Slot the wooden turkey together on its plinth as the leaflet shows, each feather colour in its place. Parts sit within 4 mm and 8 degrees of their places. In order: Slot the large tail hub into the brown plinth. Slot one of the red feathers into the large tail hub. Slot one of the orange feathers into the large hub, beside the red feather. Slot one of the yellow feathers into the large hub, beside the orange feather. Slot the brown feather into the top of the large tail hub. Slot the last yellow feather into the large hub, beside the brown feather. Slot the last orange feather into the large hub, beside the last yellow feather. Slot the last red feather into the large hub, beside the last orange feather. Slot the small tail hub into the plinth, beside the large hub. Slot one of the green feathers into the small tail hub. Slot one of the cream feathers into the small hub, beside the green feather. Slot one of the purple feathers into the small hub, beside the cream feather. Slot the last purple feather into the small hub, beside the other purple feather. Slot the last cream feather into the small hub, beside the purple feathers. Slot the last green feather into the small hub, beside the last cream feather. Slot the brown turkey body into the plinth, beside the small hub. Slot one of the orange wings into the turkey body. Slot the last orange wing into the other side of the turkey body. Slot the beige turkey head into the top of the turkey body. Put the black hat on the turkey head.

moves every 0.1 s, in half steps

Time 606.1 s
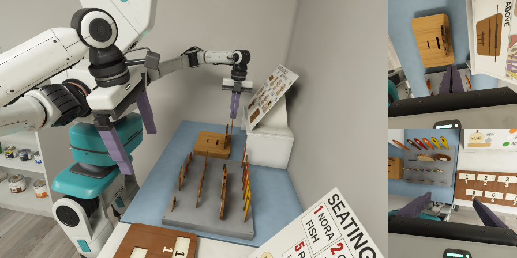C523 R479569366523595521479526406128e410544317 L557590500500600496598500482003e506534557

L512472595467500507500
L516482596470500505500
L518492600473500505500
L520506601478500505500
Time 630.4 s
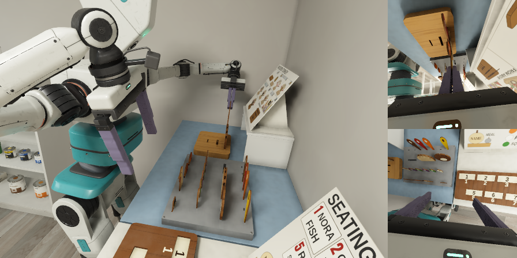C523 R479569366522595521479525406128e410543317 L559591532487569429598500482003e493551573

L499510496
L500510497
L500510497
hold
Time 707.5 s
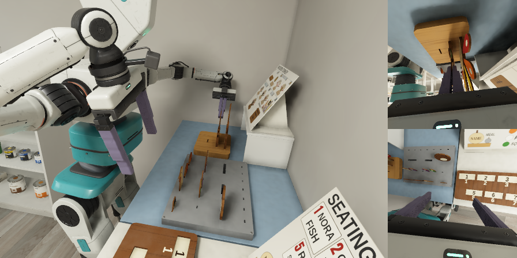C523 R479569366523595521479525406128e410543317 L549605537486566426598501481003e484555579

L498512491
L500500500
hold
hold
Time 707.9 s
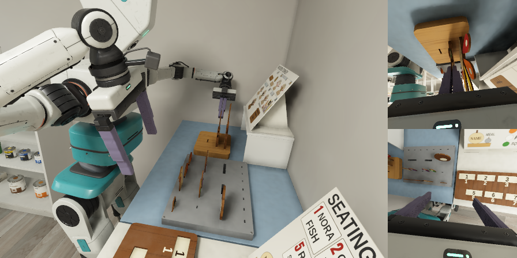C523 R479569366522595521479525406128e410543317 L549605537485566427598501481003e484555579

hold
hold
hold
L498496504499500498500
L497490505500500497500
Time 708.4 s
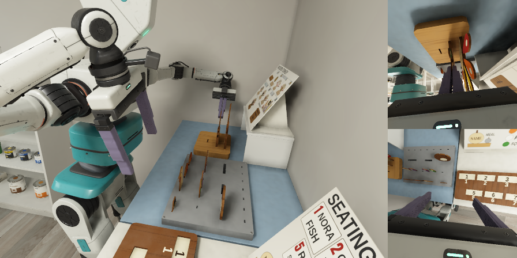C523 R479569366522595521479525406128e410543317 L549605537486566426598501481003e484555579

L498492504
hold
hold
hold
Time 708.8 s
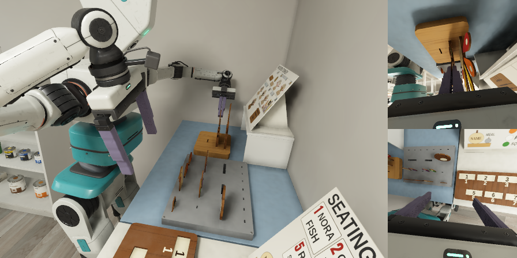C523 R479569366522595521479525406128e410543317 L548604538486566427598500481003e483555580

L502500499502500499500
L502500499504500499500
L503500500507500499500
L504502499507500499500
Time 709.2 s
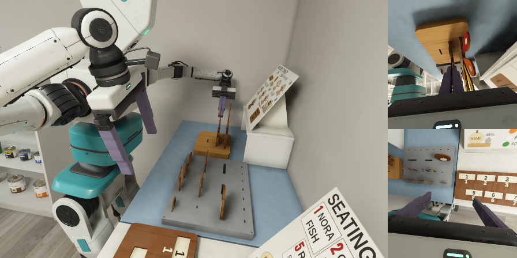C523 R479569366522595521479525406128e410543317 L549604538487569429598500481003e483554580

hold
hold
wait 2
L499502498
L500504497
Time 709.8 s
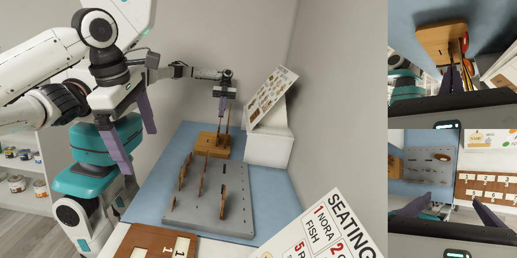C523 R479569366522595521479525406128e410543317 L549605537487570430598500481003e483554580

L499506496
L498508494
L498510494
L499510493
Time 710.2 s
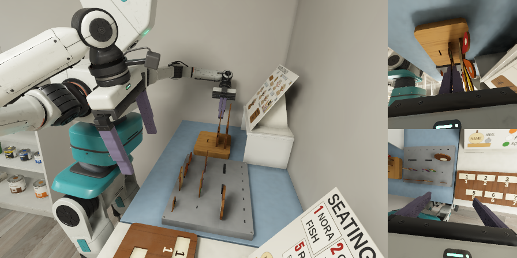C523 R479569366522595521479525406128e410543317 L549606536487570430598500481003e483555580

L499510493
L499508493
L499508493
L498510494
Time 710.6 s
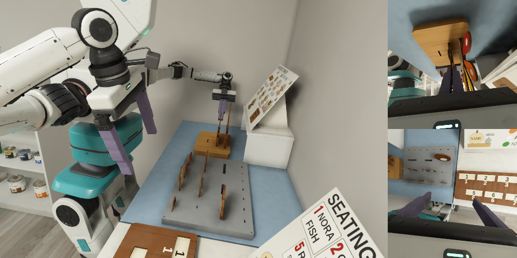C523 R479569366522595521479525406128e410543317 L549608534487570430598500481003e483555580

L498510494
L499506496
hold
hold
L500502500500500500515
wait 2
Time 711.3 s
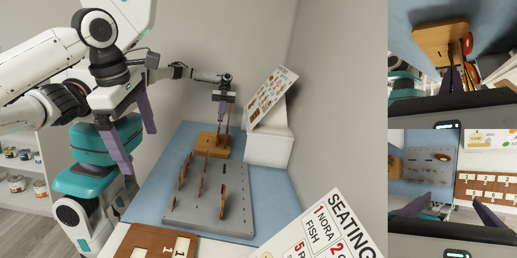C523 R479569366523595521479525406128e410543317 L548609534487570430598500481003e482555580

hold
hold
hold
L502492506
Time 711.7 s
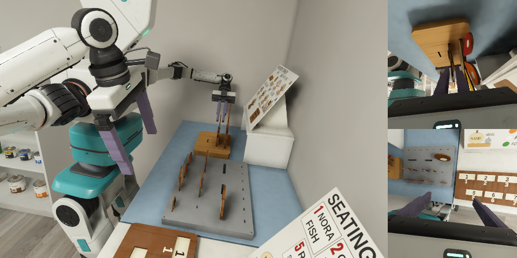C523 R479569366522595521479525406128e410543317 L548610534487570430598500481018e482555580

L505476522
L507462533
L505454537502500499500
L503454526504500499500
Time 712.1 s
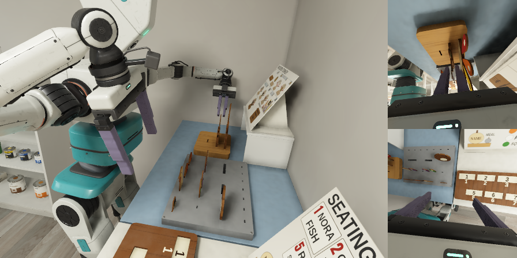C523 R479569366522595521479525406128e410543317 L550602540487570430598499481018e483554579

L500464506507500499500
L495476478510500499500
L489490449514500498500
L484502425516500497500
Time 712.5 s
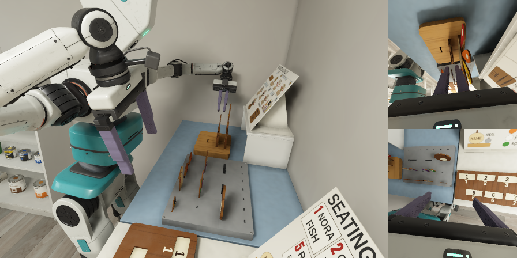C523 R479569366522595521479525406128e410543317 L548597536488576436598500481018e482553580

L478512409517500496500
L477520402519500497500
L477526399519498497500
L476528400520498496500
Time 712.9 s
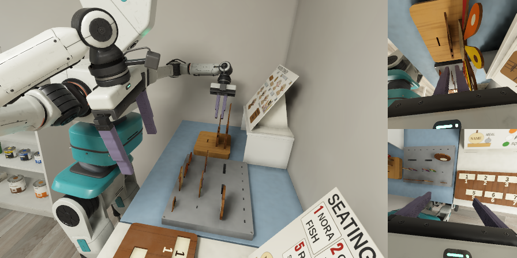C523 R479569366522595521479525406128e410543317 L543601515490585448598500482018e482553580

Re500500500 L474526401523500496500e536490480
L474524404527500495500e552484469
L473522405532500494500
L471520404532500494500
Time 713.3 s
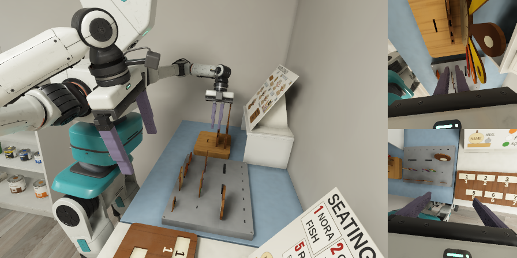C523 R479569366522595521479525405128e410543317 L537607494494594467598500482018e493550573

L474516404527498495500
L476516403525498495500
L477518402523500496500e580474393
L477522402523500496500
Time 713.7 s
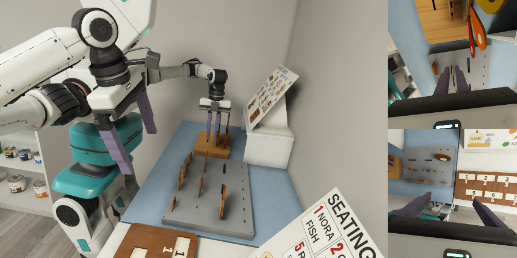C523 R479569366522595520479525405128e410543317 L532610472498599487598500482018e512546553

L480524407523500496500
L481530419522500495500
L484534435520500496500
L488538455516500497500
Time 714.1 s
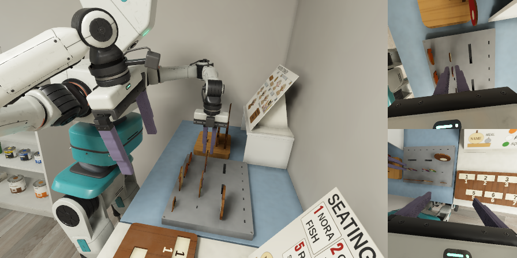C523 R479569366522595521479525405128e410543317 L527617454501600505598500482018e522544526

L495542478510500497500
L499542496
L500536500500500500500
L500528500
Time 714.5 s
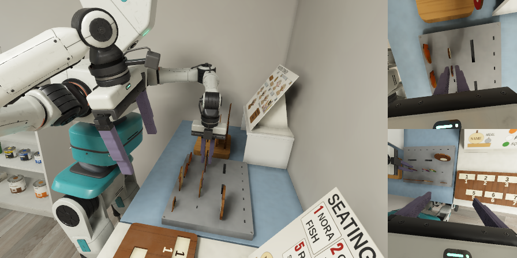C523 R479569366523595521479525405128e410543317 L527626452502599510598500483018e524547519

L499518498
L500508500
hold
hold
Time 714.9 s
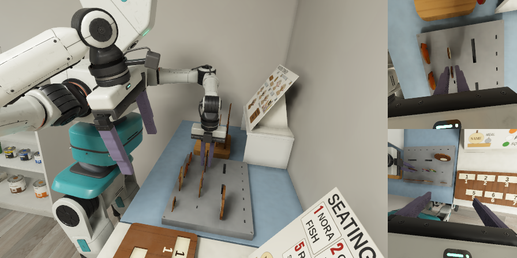C523 R479569366523595521479525406128e410543317 L527628451502599510598500482018e524549519

hold
L500500500500500500482
hold
hold
hold
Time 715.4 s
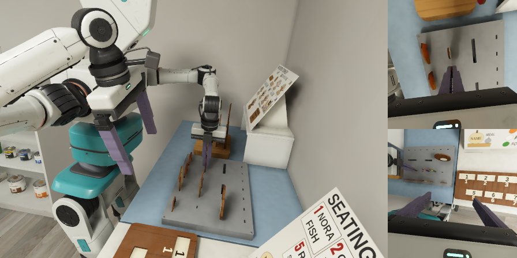C523 R479569366523595521479525406128e410544317 L526628451502599510598500482004e524549519

hold
hold
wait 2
L502480499
L502460499
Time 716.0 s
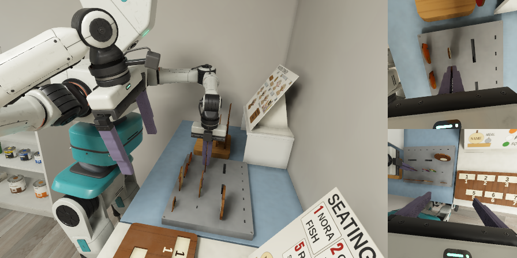C523 R479569366522595521479525406128e410544317 L526625451502599510598500482003e524548519

L501444502
L502436506499500498500
L504424520497500500500
L508416538
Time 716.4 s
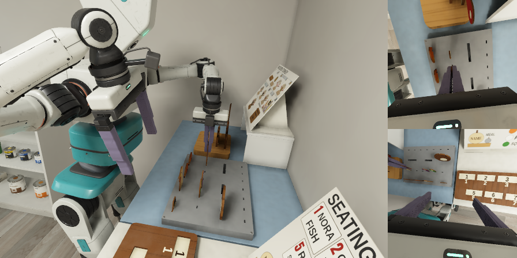C523 R479569366522595521479525406128e410544317 L527610454503600508598499483003e522541523

L513426559496500501500e479464565
L519444578494500502500
L525464594494500502500
L528480602494500502500
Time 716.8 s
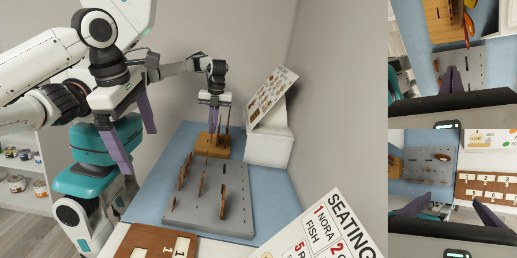C523 R479569366523595521479526406128e410544317 L532599472502600503598499482003e517537541

L530488603494500502500
L531492602491500502500
L531494602491500502500
L530494603493500501500
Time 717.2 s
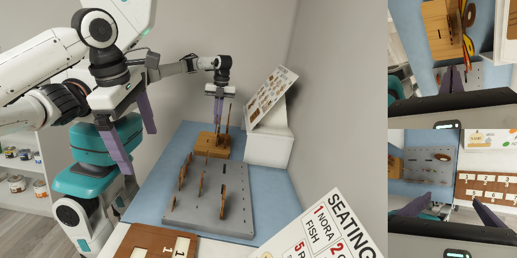C523 R479569366523595521479526406128e410544317 L539597495500600496598500482003e505542561

L528496605496500501500e442514562
L525498604496500501500e446512551
L523498598496500501500e451510541
L521500590497500500500
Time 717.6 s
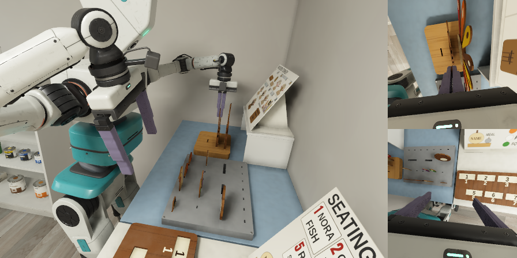C523 R479569366523595521479526406128e410544317 L545596517499600491598500482003e493545573

L518502574497500500500
L514506557
L508512535500500500500
L504516515
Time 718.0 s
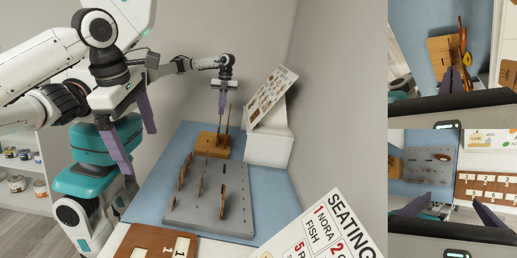C523 R479569366523595521479525406128e410543317 L547598528499599490598499482003e488547576

L501516504498500501500
L500512500
L500508497
hold
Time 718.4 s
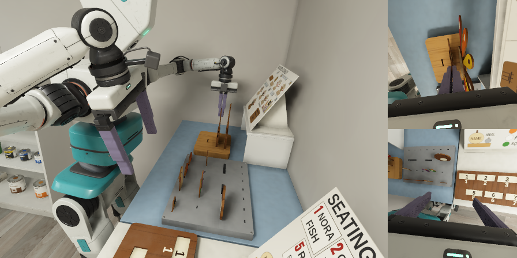C523 R479569366523595521479525406128e410543317 L547601528498599489598500482003e488548577

hold
L500500500
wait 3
L500504503
L498506501
L499510498
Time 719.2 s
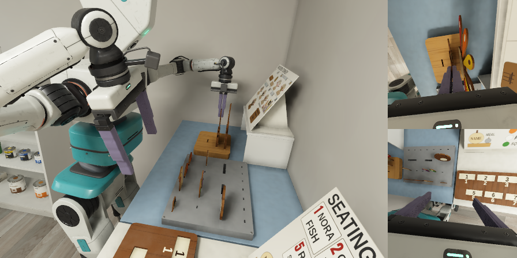C523 R479569366522595521479525406128e410543317 L547601528498599489598500482003e487548577

L500512497
L500512497
L500510497
L499510498
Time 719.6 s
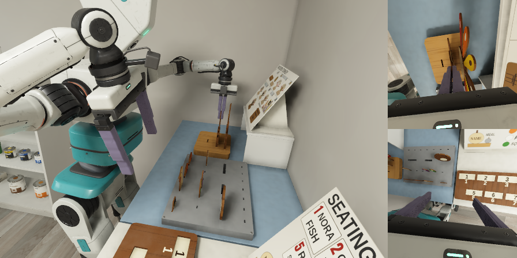C523 R479569366522595521479525406128e410543317 L547604528498599489598500482003e487548577

L499510498
L500510497
L500510497
L500510497
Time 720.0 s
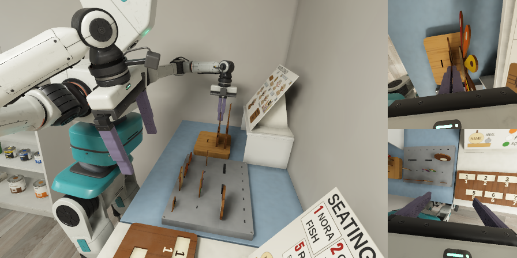C523 R479569366522595521479525406128e410543317 L547606527498599489598500482003e487549577

L500508500
hold
hold
L500502500500500500515
hold
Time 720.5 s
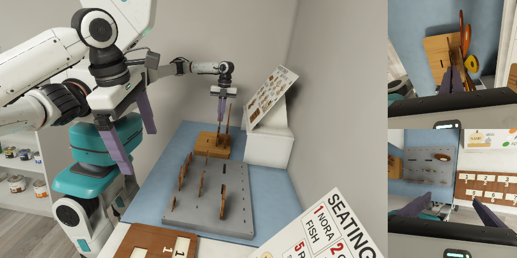C523 R479569366523595521479525406128e410543317 L547607527498599489598500482003e487549577

hold
hold
hold
hold
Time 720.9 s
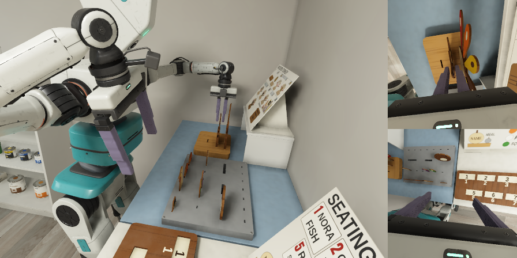C523 R479569366522595521479525406128e410543317 L547607527498599489598500482018e487549577

L500490500
L500468503
L500450500502500499500
L501442492503500500500
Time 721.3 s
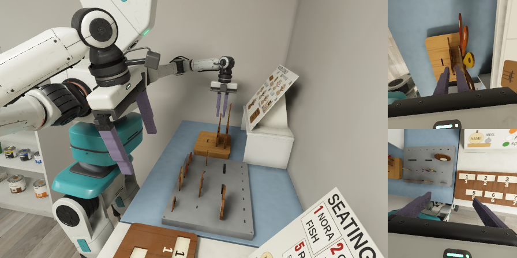C523 R479569366523595521479525406128e410543317 L547599527499599490598499482018e488548577

L497446471503500500500
L492460447506500500500
L487478422e540478469
L484496404504500499500e543480464
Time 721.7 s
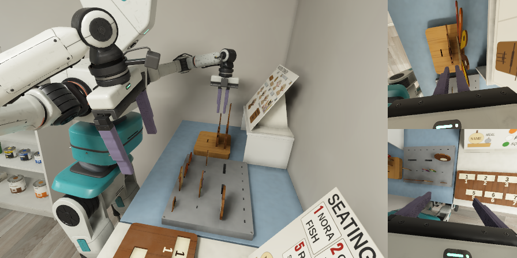C523 R479569366523595521479525405128e410543317 L545592513499600493598500482018e494544572

L482512398506500498500e548480454
L479522397506500500500
L475530398504500499500
L468538404506500498500
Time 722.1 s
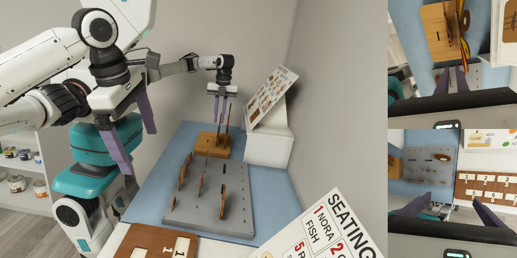C523 R479569366522595521479525406128e410543317 L540598491500600498598499482018e505541560

L463538406507500499500
L464538405507500499500
L466536403504500499500
L470532402504500499500e540492411
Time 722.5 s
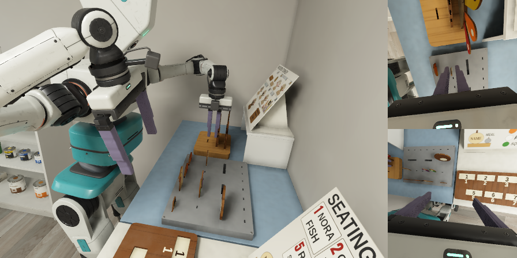C523 R479569366522595521479525405128e410543317 L532606470501600504598500482018e516541544

L475528398
L478526396502500499500
L479528397502500499500
L479530397502500499500
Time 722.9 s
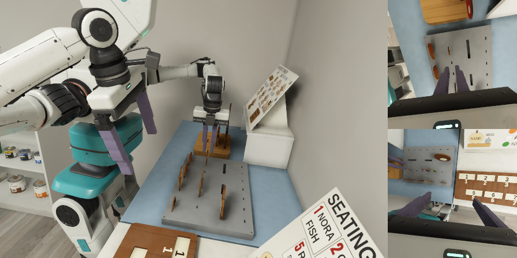C523 R479569366522595520479525405128e410543317 L526612447501600507598500483018e523541521

L480528402502500499500
L484528409502500499500
L485526424502500499500
L489524441502500499500
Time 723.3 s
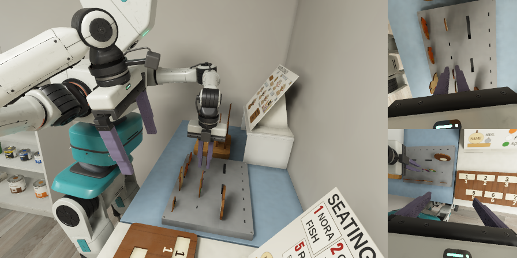C523 R479569366522595521479525405128e410543317 L522618429502600510598500483018e523544499

L493526461502500499500
L499532480
L499534493
L499534498
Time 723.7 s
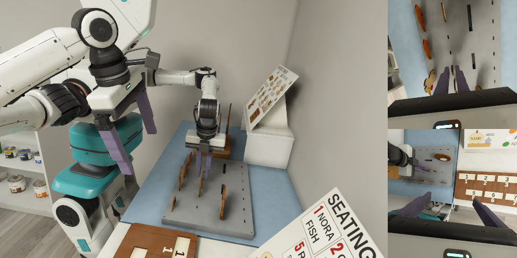C523 R479569366522595521479525406128e410543317 L522625425502599511599500483018e522548492

L500526500
L500516500
L500508500
L500504500
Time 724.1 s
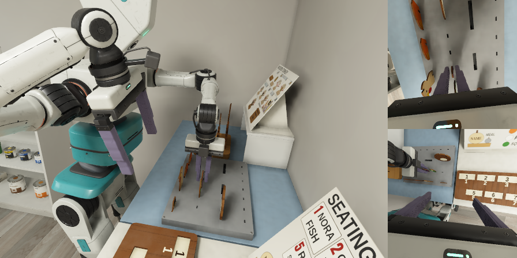C523 R479569366523595521479525406128e410543317 L522628425502599510598499483018e522550492

hold
hold
L500500500500500500482
hold
hold
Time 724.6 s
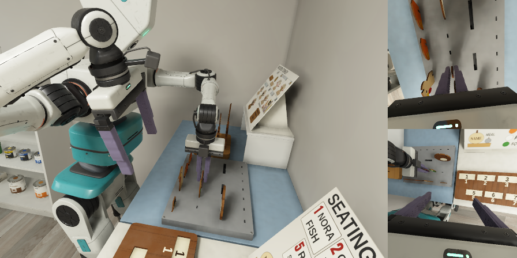C523 R479569366523595521479525406128e410544317 L522628425502599510598499483004e522550492

hold
hold
hold
L500480500
L501464502
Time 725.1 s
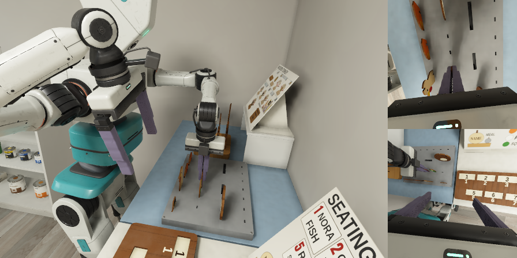C523 R479569366522595521479525406128e410544317 L522625425502599510598500483003e522549492

L499464508502500499500
L500472518504500499500
L497476539
L494478565506500500500
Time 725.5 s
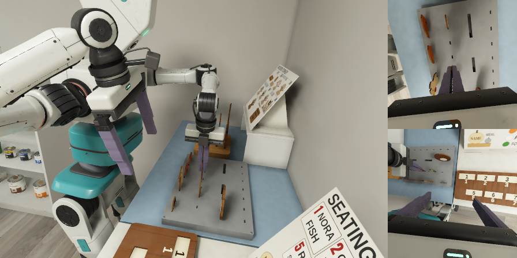C523 R479569366522595521479526406128e410544317 L521619431503599512598499483003e522545496

L493476587506500500500
L493476600506500500500
L497478608507500499500e497476589
L502480608508500501500
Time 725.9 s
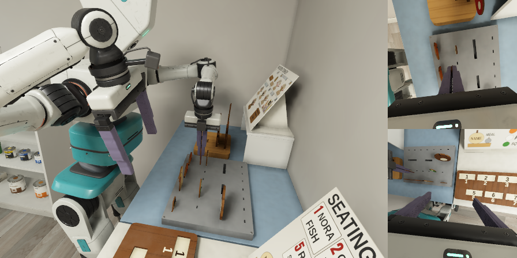C523 R479569366523595521479526406128e410544317 L521614453504599516598498482003e523540515

L514480606510500499500
L527478603510500499500
L538474598510500499500
L546474595510500499500
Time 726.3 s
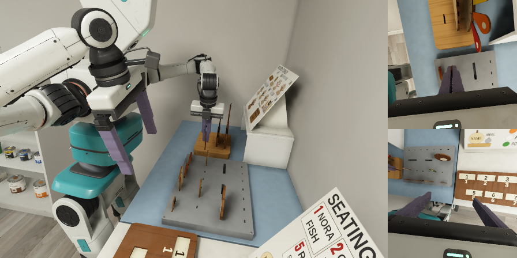C523 R479569366523595521479526406128e410544317 L527609475505598522598499482003e519538534

L547472593510500499500
L546470595507500499500e467488567
L542468596504500499500
L539468596504500499500
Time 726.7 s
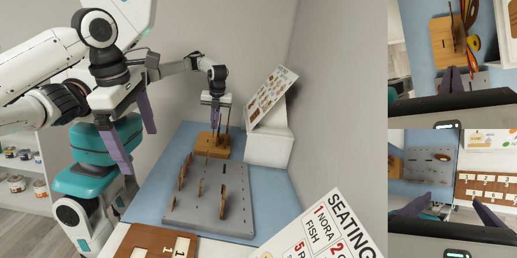C523 R479569366523595521479525406128e410543317 L537602496505597525598499482003e512537549

L538472588507500499500
L533478579507500499500
L527484566
L521490553504500499500
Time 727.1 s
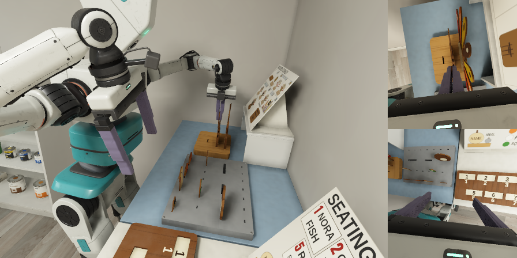C523 R479569366523595521479525406128e410543317 L544598513505596528598500482003e506538559

L514500535504500499500
L507512518
L502514509
L501510504502500499500
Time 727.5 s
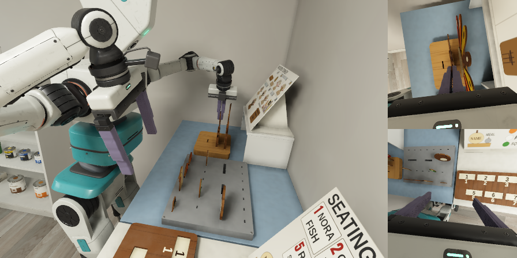C523 R479569366522595521479525406128e410543317 L545600517506595530598500482003e504539561

L500506500
L499504498
L500502500
hold
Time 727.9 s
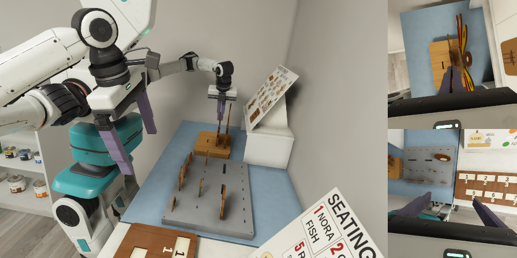C523 R479569366523595521479525406128e410543317 L545601517506595530598499482003e504539561

hold
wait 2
L500502500500500503500
L500506500
L498510501
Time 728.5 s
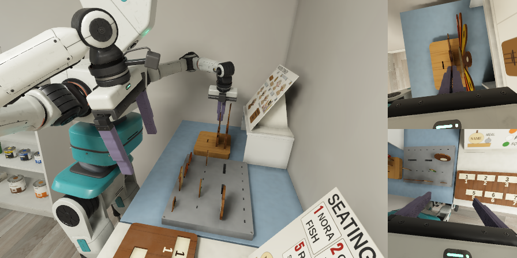C523 R479569366522595521479525406128e410543317 L545601517505595530598501482003e504539561

L500510503
L500512503
L501512502
L501510502
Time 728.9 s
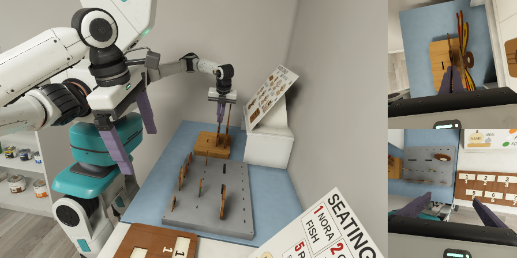C523 R479569366522595521479525406128e410543317 L545604517505595530598501482003e504541562

L501510502
L500512503
L500512503
L500510503
